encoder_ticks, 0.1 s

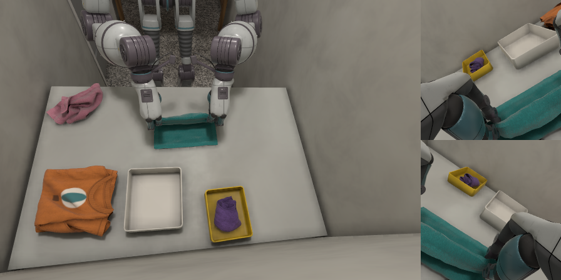R joints 25 12 -22 114 4 -90 26, 617 -84 89, -5 3 -100, 100 0 -5, 0, tips 21 45 154, 29 66 155, 6 63 155. L joints 26 19 -23 115 10 -88 30, 622 124 91, -4 -3 -100, -100 0 4, 0, tips 21 -44 154, 34 -62 155, 6 -62 154. Torso joints 550. Base. Camera 1035 -42 822, -40 18 -90, 14 98 13
2332,2184,1794,3350,2093,1019,2341,0,21,45,154,29,66,155,6,63,155,2346,2270,1783,3356,2163,1042,2388,0,21,-44,154,34,-62,155,6,-62,154,550,0,0,2048

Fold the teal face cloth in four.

2349,2180,1796,3320,2107,1010,2337,0,25,75,142,29,47,147,7,53,150,2363,2264,1782,3327,2179,1034,2378,0,25,-73,142,29,-44,147,7,-54,150,550,0,0,2048
